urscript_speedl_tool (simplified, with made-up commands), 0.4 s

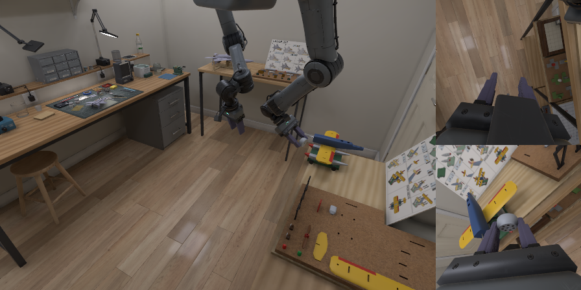R 387 592 946, 68 59 -42, -72 45 -53, 40. L 96 543 972, 28 94 21, 60 0 -80, 48. Base. Camera 1534, 1 55 84, 100 -1 0

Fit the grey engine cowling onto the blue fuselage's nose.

right: speedl(in_tool([-0.123, -0.086, -0.047, 0.11, 0.12, -1.16]), a=5)
right: rq_move(175)
left: speedl(in_tool([0.000, 0.000, 0.000, 0.00, 0.00, 0.00]), a=5)
left: rq_move(126)
set_base([0.000, 0.000, 0.000])
